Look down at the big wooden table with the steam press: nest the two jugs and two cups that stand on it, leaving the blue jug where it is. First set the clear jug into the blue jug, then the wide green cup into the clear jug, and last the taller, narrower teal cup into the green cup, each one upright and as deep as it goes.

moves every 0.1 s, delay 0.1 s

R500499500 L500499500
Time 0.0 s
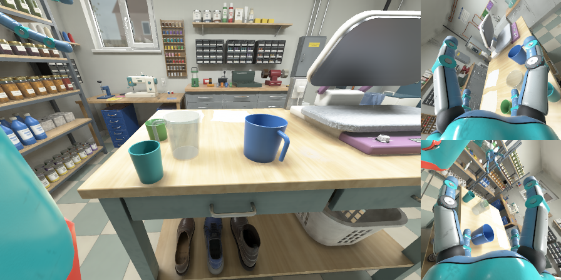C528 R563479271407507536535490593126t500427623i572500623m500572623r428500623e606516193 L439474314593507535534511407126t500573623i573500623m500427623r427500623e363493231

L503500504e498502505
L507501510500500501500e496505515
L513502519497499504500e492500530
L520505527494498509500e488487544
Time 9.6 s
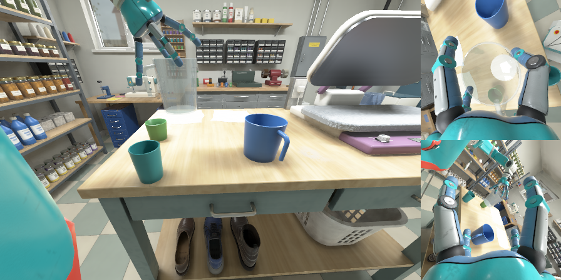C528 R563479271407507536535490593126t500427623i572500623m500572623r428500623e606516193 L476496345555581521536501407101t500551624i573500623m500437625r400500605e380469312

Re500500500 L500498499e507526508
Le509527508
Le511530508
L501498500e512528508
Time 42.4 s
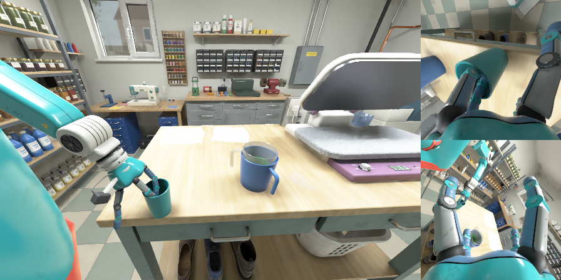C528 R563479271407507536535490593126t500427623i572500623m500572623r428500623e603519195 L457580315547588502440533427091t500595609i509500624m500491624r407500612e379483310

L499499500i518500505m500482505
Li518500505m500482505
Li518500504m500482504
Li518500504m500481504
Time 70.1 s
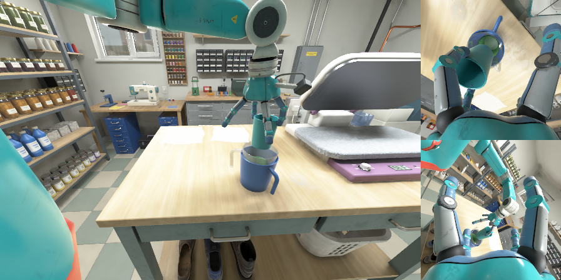C528 R563479271407507536535490593126t500427623i572500623m500572623r428500623e602519195 L532534336514598513497513401126t500593611i553500624m500446624r408500611e454470339

hold
L499505499
L498514500
L498525500
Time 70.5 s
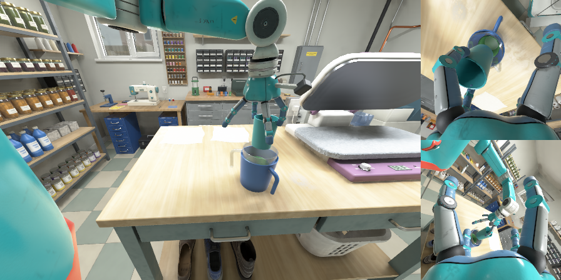C528 R563479271407507536535490593126t500427623i572500623m500572623r428500623e602519195 L532535336514598513497513401126t500593611i553500624m500446624r408500611e454471339

L498532499
L499535499
L499535499
L499533499
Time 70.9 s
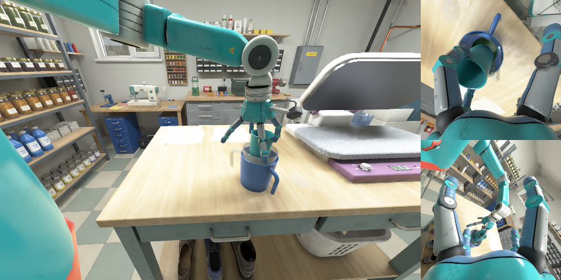C528 R563479271407507536535490593126t500427623i572500623m500572623r428500623e602519195 L532547336514598513497513401126t500593611i553500624m500446624r408500611e455478338

L500530499
L499524499
L499519499
L500513499
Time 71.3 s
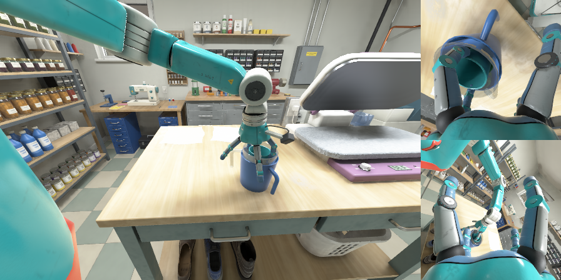C528 R563479271407507536535490593126t500427623i572500623m500572623r428500623e602519195 L532563336514598513497513401126t500593611i553500624m500446624r408500611e457486337

L499509499
L499506499
L499504499
hold
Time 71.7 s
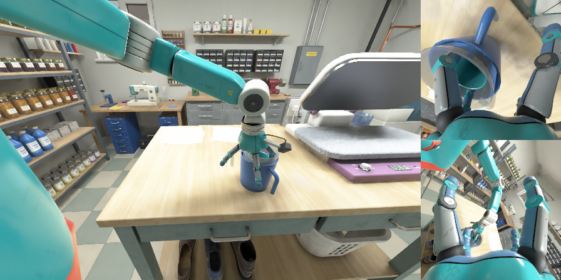C528 R563479271407507536535490593126t500427623i572500623m500572623r428500623e602519195 L532568336514598513497514401126t500593611i553500624m500446624r408500611e457489336

hold
hold
Li508500500m500491500
Li510500499m500490499
Li512500498m500488498
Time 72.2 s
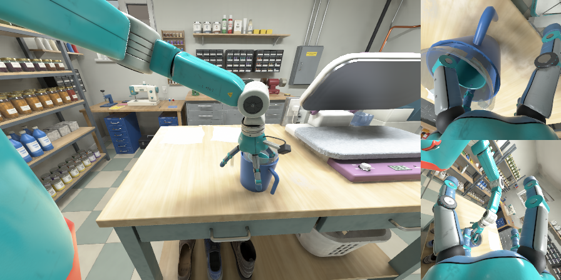C528 R563479271407507536535490593126t500427623i572500623m500572623r428500623e602519195 L532569336514598513497514401126t500593611i554500624m500446625r408500611e457490336

L500499500i514500497m500486497
Li516500496m500484496
Li517500495m500483495
hold
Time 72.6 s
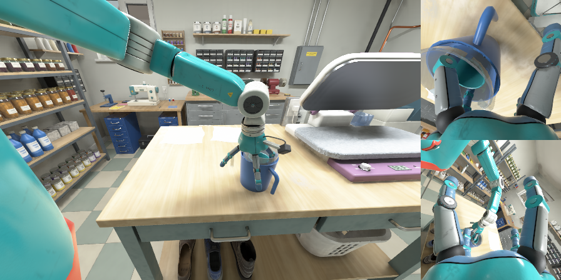C528 R563479271407507536535490593126t500427623i572500623m500572623r428500623e603519195 L532569336514598513497514401126t500593611i556500625m500443625r408500611e457490336

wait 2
Li503500497m500496497
Li507500496m500493496
Li507500496m500493496
Li507500495m500493495
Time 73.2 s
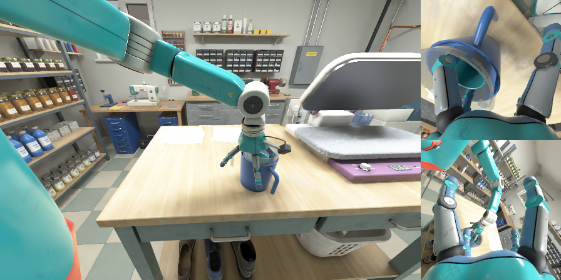C528 R563479271407507536535490593126t500427623i572500623m500572623r428500623e602519195 L532569336514598513497514401126t500593611i554500624m500445624r408500611e457490336

Li508500496m500494496
Li511500496m500492495
hold
hold
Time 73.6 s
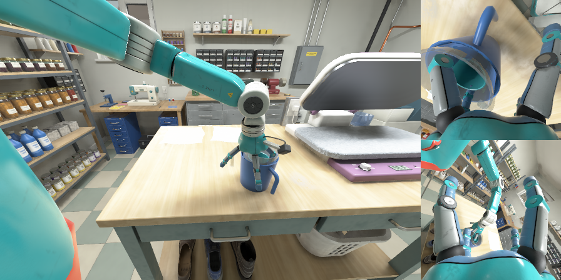C528 R563479271407507536535490593126t500427623i572500623m500572623r428500623e602519195 L532569336514598513497514401126t500592611i553500622m500446623r408500611e457490336

Li502500502m500497502
Li500500502m500499502
Li500500502m500499502
Li504500501m500496501
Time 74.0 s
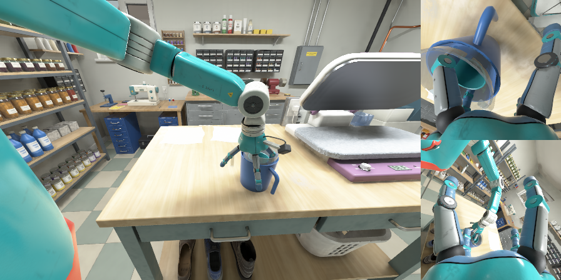C528 R563479271407507536535490593126t500427623i572500623m500572623r428500623e603519195 L532569336514598513497513401126t500592611i554500624m500445624r408500611e457490336

Li507500500m500494500
L499499499i505500501m500496501
Li507500500m500494500
Li509500499m500493500
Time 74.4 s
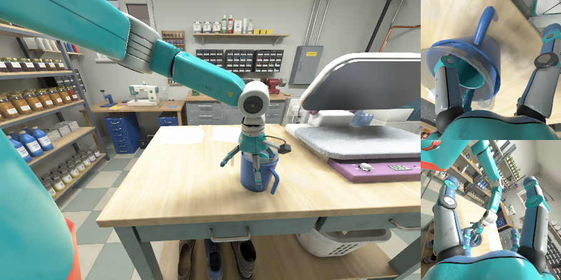C528 R563479271407507536535490593126t500427623i572500623m500572623r428500623e602519195 L532569336514598513497514401126t500593611i556500626m500443626r408500611e457490336

Li513500497m500490498
Li516500496m500486497
Li518500494m500482494
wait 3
Li491500500m500508500
Li489500500m500510500
Li491500500m500509500
Li495499500m501506500
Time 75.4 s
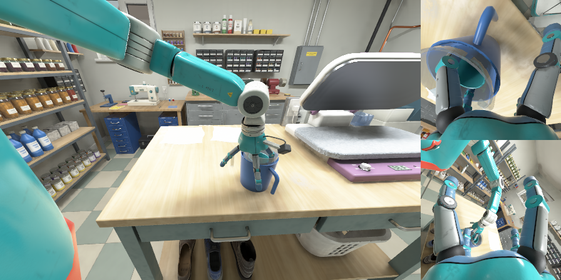C528 R563479271407507536535490593126t500427623i572500623m500572623r428500623e602519195 L532569336514598513497514401126t500593611i555500626m500445626r408500611e457490336

Li495499500m501506500
Li495499500m501506500
Li494499500
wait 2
Li497500500m500503500
hold
Lm500504500
hold
Li496500500
Li498500500m500502500
Li502500500m500498500
Li499500500m500501500
hold
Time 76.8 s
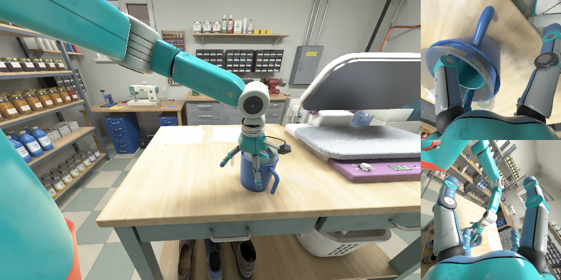C528 R563479271407507536535490593126t500427623i572500623m500572623r428500623e602519195 L532569336514598513497514401126t500593611i555500625m500445625r408500611e457490336

Li499500500m500501500
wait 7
L499497499
L499496499
L500495500
L500495500
L499496499
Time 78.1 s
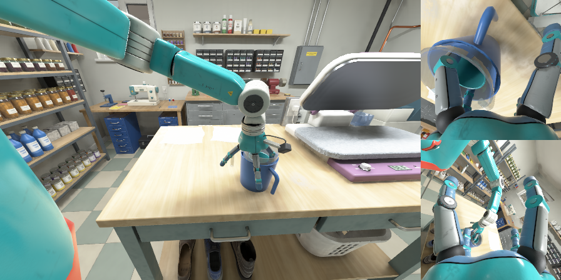C528 R563479271407507536535490593126t500427623i572500623m500572623r428500623e602519195 L532568336514598513497513401126t500593611i555500625m500445625r408500611e457489336

L499496499
L499496499
L499496499
L499496500i499500500
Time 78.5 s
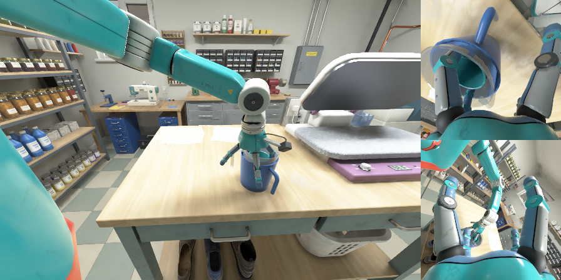C528 R563479271407507536535490593126t500427623i572500623m500572623r428500623e602519195 L532567336514598513497514401126t500593611i556500625m500445625r408500611e457489337

Lt500501499
L500498499
L500498499
hold
Lt500499501
hold
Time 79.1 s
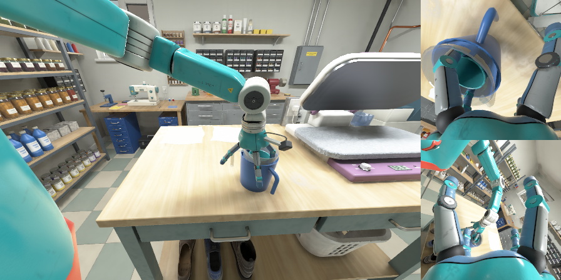C528 R563479271407507536535490593126t500427623i572500623m500572623r428500623e602519195 L532567336514598513497514401126t500593610i556500625m500445625r408500611e457488337

L499499499i498500501m500502501
L499501499
L499502499
hold
Li498500501m500501501
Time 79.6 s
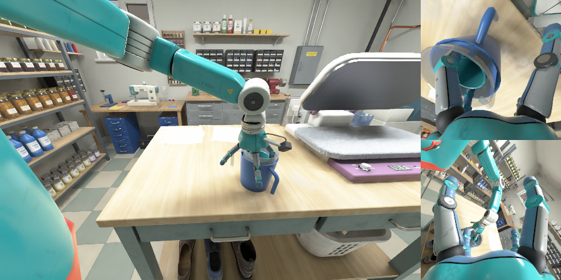C528 R563479271407507536535490593126t500427623i572500623m500572623r428500623e602519195 L532567336514598513497514401126t500593611i556500626m500445626r408500611e457489337

hold
hold
Li501500500m500499500
Lm500498500
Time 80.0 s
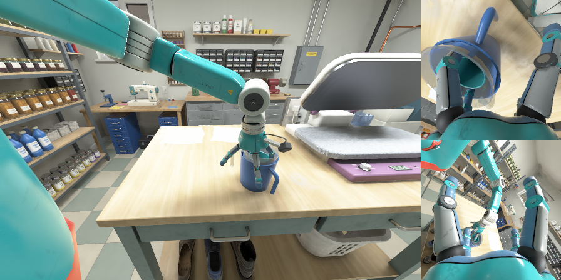C528 R563479271407507536535490593126t500427623i572500623m500572623r428500623e602519195 L532568336514598513497514401126t500592611i556500626m500444627r408500611e457489336

Li502500500m500497500
hold
Lm500498500
Lm500497499
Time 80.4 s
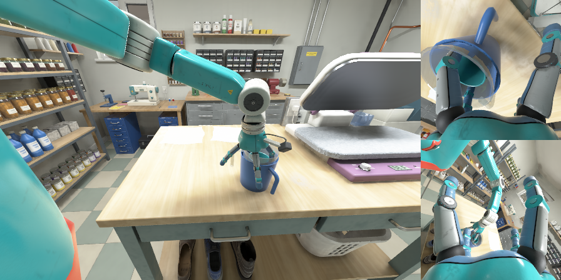C528 R563479271407507536535490593126t500427623i572500623m500572623r428500623e602519195 L532568336514598513497514401126t500592611i557500626m500442627r408500611e457489336

Lm500496499
hold
Li501500500
Lm500496499
Li502500500
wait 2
L499493500
L499485500
L500473499
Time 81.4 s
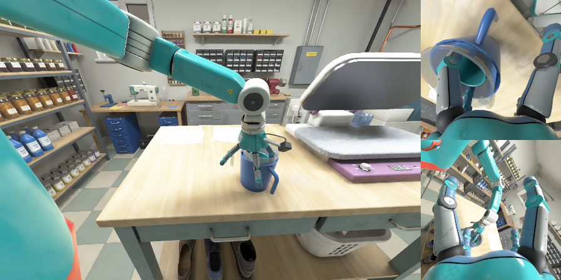C528 R563479271407507536535490593126t500427623i572500623m500572623r428500623e602519195 L531567336514598513497513401126t500593611i558500627m500441627r408500611e457488337

L499465499i503500500m500500501
L499465500m500501501
L499475499i505500499m500496499
L500488499i505500499
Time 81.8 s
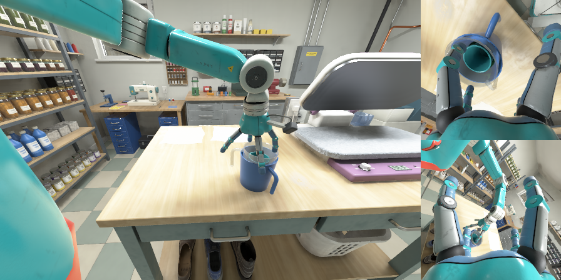C528 R563479271407507536535490593126t500427623i572500623m500572623r428500623e602519195 L532554336514598513497514401126t500593611i561500627m500439627r408500611e455481338

Li505500499m500495499
Li505500499m500495499
L499497499i511500496m500489496
L498491499
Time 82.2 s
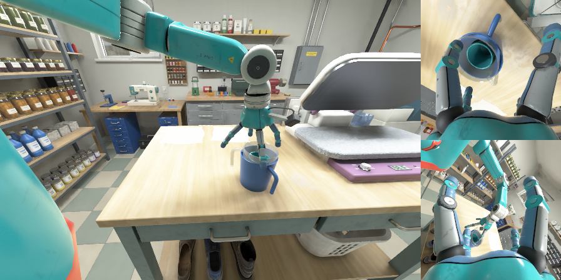C528 R563479271407507536535490593126t500427623i572500623m500572623r428500623e602519195 L532551336514598513497513401126t500593611i566500626m500433625r408500611e455480338

L496483499501500499500
L492475499504501496500
L487471498506503492500
L482473497508504489500
